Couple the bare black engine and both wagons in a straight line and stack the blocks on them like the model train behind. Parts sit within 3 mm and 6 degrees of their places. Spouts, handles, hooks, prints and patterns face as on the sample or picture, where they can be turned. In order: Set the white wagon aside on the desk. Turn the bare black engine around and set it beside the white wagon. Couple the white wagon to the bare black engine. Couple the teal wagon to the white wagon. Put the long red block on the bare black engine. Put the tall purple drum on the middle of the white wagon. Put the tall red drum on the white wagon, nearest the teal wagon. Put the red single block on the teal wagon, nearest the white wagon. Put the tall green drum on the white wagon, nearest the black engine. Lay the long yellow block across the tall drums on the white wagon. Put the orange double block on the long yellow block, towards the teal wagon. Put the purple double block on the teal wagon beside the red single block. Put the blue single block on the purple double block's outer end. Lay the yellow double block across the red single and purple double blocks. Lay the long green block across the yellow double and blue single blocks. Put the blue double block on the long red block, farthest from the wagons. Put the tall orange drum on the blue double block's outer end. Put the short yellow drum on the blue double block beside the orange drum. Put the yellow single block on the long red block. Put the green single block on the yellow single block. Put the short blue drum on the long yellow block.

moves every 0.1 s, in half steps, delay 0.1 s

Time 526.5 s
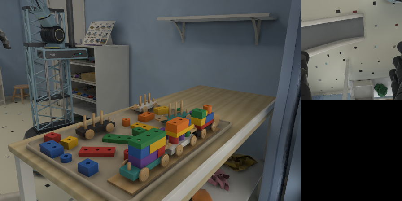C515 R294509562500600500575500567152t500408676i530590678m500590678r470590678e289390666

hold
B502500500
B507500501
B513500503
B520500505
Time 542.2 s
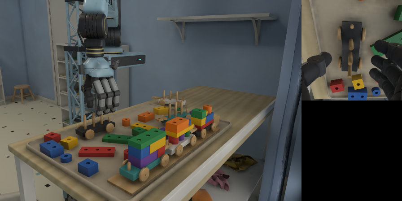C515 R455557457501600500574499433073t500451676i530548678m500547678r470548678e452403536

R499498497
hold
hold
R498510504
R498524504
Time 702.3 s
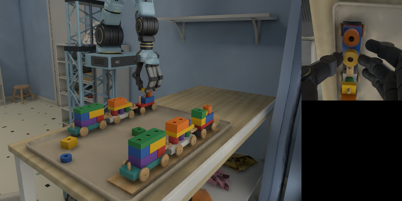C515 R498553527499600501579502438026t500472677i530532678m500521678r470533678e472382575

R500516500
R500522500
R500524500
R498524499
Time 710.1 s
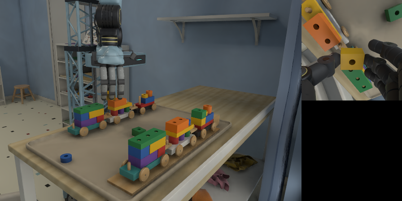C515 R468548480500600498538498408036t500469675i530538678m500529680r470538678e464390555

R571508617503450499500
R568508618503450499500
R569508616502452501500
R564506607502460501500
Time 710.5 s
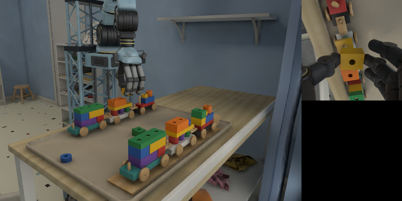C515 R484550508500600498571499430036t500469675i530538678m500529680r470538678e466384567

R556504595502470501500
R540504568503482499500
R525502542
R512502518
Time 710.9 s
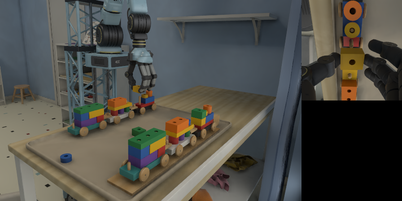C515 R491551520500600499579499438036t500469675i530538678m500529680r470538678e468382574

hold
hold
R500500500
hold
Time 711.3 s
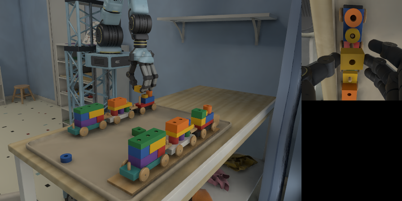C515 R492551521500600500578499438036t500469675i530538678m500529680r470538678e468382574

R500502500498500499500
R498504499497500497500
R497504501495500496500
R499504502495500496500
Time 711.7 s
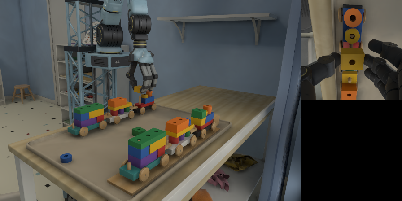C515 R492552521502600498578497438036t500469675i530538678m500529680r470538678e467381573

hold
R500502500
R498508499
R499518502
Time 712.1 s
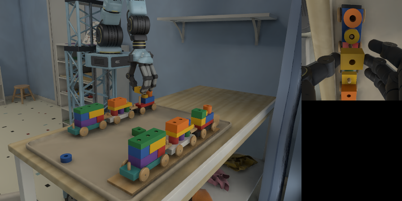C515 R492553521503600496578495438036t500469675i530538678m500529680r470538678e467382573

R500524500
R500528500
R500534500
R500542500
